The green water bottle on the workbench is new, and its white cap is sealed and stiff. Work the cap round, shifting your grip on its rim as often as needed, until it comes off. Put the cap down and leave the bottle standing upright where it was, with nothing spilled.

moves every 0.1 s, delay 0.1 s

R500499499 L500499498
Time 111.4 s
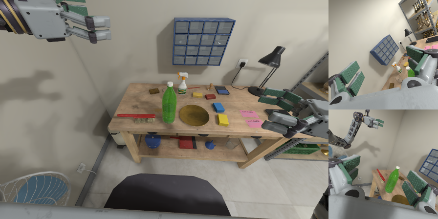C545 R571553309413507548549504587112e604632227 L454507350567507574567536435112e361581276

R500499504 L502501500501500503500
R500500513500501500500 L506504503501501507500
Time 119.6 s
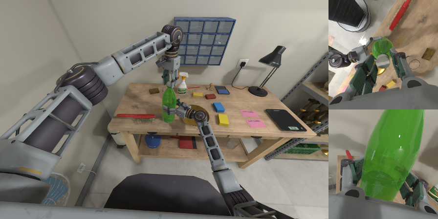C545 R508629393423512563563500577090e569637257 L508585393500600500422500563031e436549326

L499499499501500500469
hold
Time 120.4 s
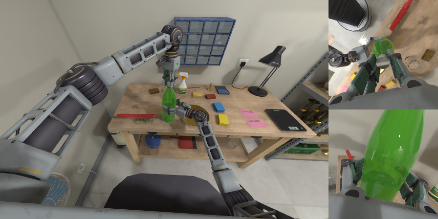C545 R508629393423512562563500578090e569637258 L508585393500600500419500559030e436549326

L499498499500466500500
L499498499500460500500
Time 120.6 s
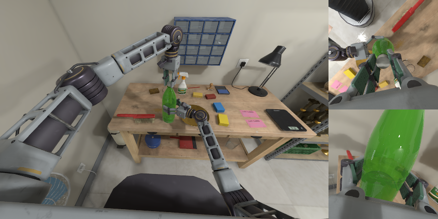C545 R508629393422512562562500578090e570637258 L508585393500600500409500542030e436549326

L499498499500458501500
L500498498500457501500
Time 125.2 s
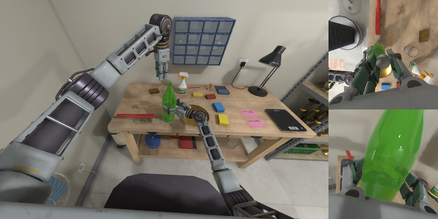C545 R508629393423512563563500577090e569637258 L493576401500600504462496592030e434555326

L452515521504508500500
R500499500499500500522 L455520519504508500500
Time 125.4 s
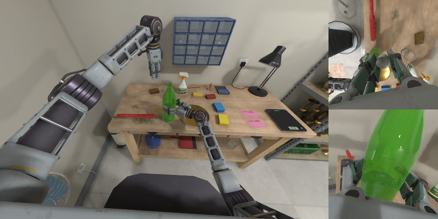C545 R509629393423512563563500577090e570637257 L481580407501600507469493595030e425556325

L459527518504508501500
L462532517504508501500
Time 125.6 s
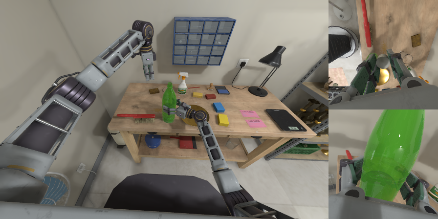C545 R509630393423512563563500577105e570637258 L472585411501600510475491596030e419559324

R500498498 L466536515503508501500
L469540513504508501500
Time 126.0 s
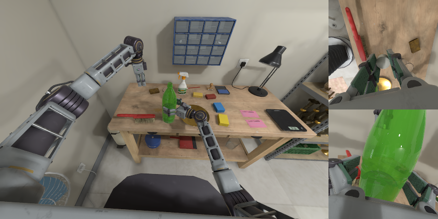C545 R509630393423512563563500577112e570637257 L460600416501599514485487598030e413564322

R507498494 L481548507504507501500
R510498491 L484550506504507501500
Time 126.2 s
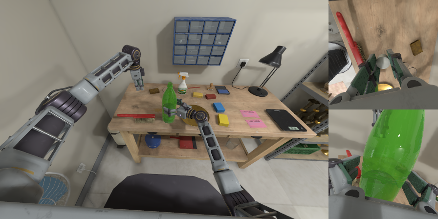C545 R510629392423512563563500577112e570638257 L455611419501599516491484598030e410568321

R516497487 L488550505504508501500
R521497482e508502486 L491551503504508501500
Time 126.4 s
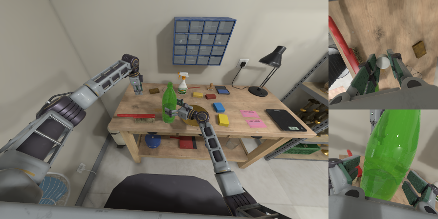C545 R513629389423512563563500577112e573638254 L451624420501598519498481598030e408575318

R528496477e511502481 L493552502504507501500
R532494473 L494550501503506501500
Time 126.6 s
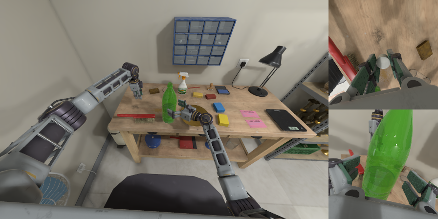C545 R518629385423512563563500577112e575639249 L449636421502598521503479598030e407579317

R536491471 L497546501
R537488470 L498539500
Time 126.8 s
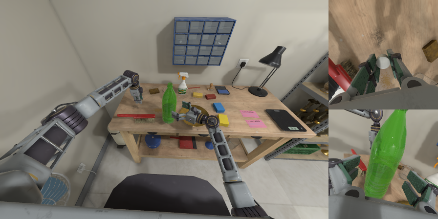C545 R524628381423512563564500577112e577639246 L448644422502598522507478597030e407581316

R537485470 L500530499
R534482471e516498479 L500521499501500500500
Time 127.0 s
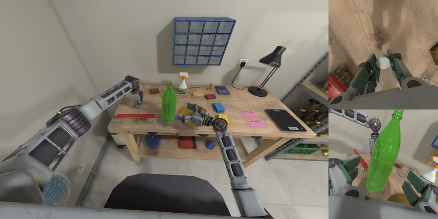C545 R531626374423512563564500577112e582639240 L448652422502598522507478597030e409584316

R526483477501499500500 L500516498
R517486484 L499513498
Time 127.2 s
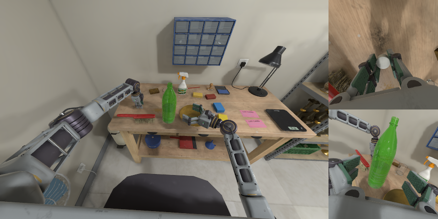C545 R538622369423512563564501577112e585639235 L448657422502597523507477597030e410586316

R508492492 L500510499
R503496497 L500509499
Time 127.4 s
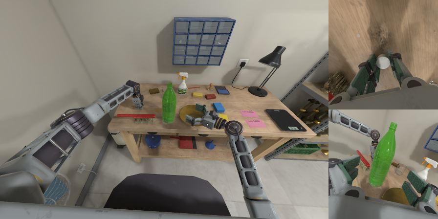C545 R541620366423512563563500578112e588638232 L448660422502597523507477597030e412587316

L501507499
L500505498
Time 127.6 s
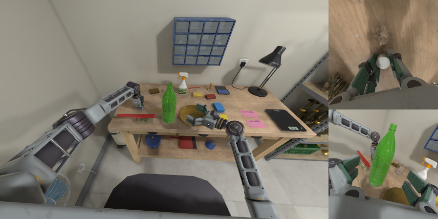C545 R541620366423512563563500578112e588638232 L448662422501597522507477597030e413588316

hold
hold
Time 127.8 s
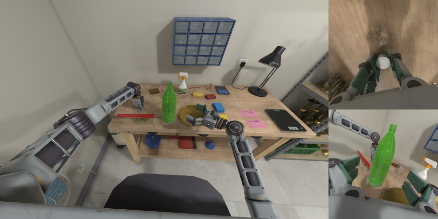C545 R541620366423512563563500578112e588638232 L448662423501597523507477597030e413588316

hold
hold
L500504498500500499521
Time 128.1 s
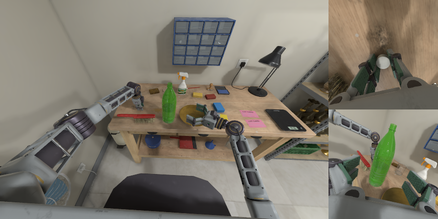C545 R541620367423512563563500578112e588638232 L448662423501597523507477597030e413588316

hold
hold
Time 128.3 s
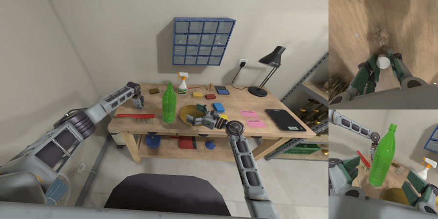C545 R541620367423512563563500578112e588638232 L448662423502597523507477597044e413588316

L499503496500500500500
L499502497
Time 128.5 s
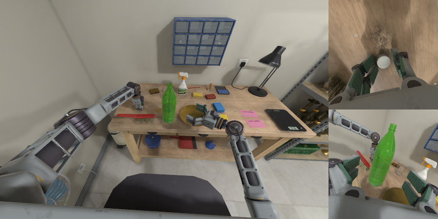C545 R541620366423512563563500578112e588638232 L448662423502597522507477597050e413588316

L499500498
L499499498
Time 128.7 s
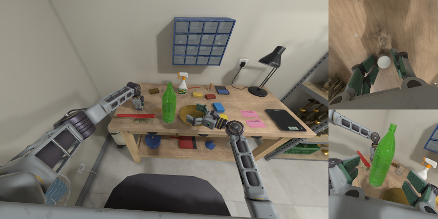C545 R541620366423512563563500578112e588638232 L448662423501597523507477597050e413588316

L499495498
L499491498
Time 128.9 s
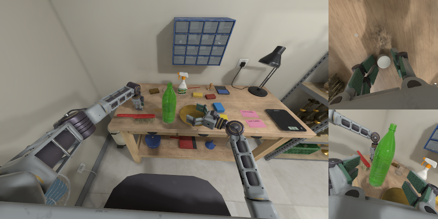C545 R541620366423512563563500578112e588638232 L448662422502597523507477597050e413588316

L499481497
L500472497
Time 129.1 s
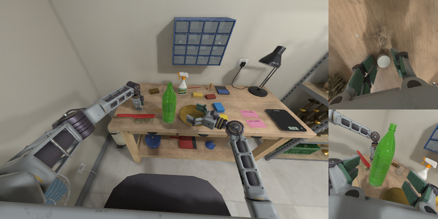C545 R541620366423512563563500578112e588638232 L448659422501597523507477597051e411587315

L500462496e493493501
L500456494
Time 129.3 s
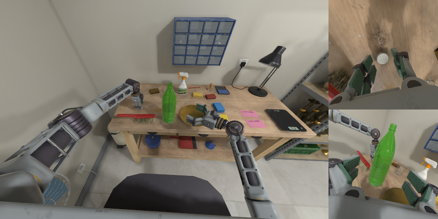C545 R541620366423512563563500578112e588638232 L448654422501597523507477597052e410586315

L499453490502500500500
L499452487505500500540
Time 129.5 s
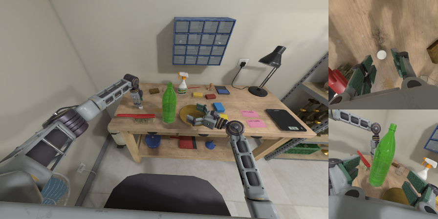C545 R541620366423512563563500578112e588638232 L448644421502597523507477597052e407585315

L498453481506500499540
L498457478505500499540
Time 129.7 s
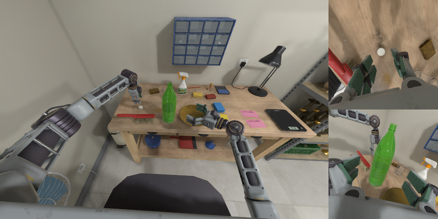C545 R541620366423512563563500578112e588638232 L448632417502596529507471595061e397582312

L498468479504500500540
L499479483502500500533
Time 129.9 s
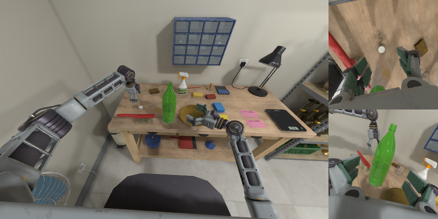C545 R541619366423512563563500578112e588638232 L447626413502595531507468595088e394581310

L500490489
hold
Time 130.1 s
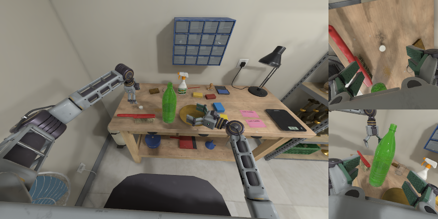C545 R541619367423512563563500578112e588638232 L447623410502594533506467594112e390580308

L501499499500500500500
hold
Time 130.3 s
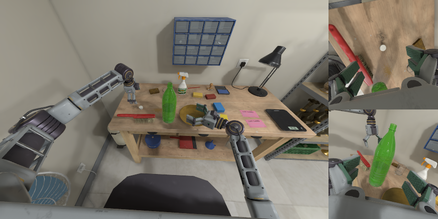C545 R541620366423512563563500578112e588638232 L447623410502595533506467594112e390580308

hold
hold
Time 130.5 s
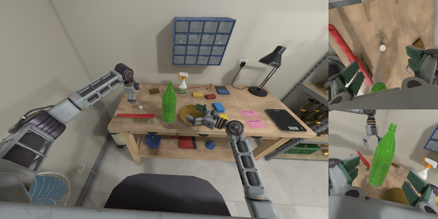C545 R541620366423512563563500578112e588638232 L447623410502594533506467594112e390580308

hold
hold
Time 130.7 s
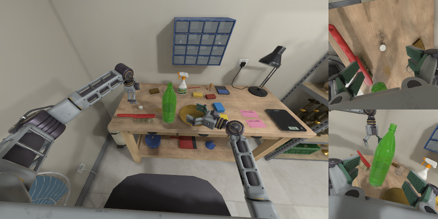C545 R541619366423512563563500578112e588638232 L447623410502594533506467594112e390580308

hold
hold
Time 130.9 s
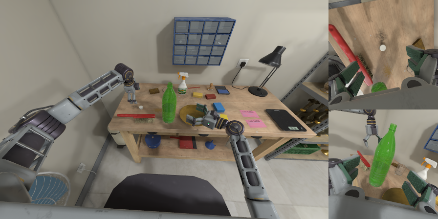C545 R541620366423512563563500578112e588638232 L447623410502594533506467594112e390580308

hold
hold
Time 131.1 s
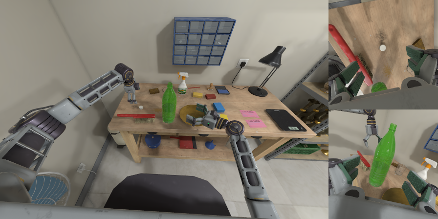C545 R541620366423512563563500578112e588638232 L447623410502594533506467594112e390580308

done
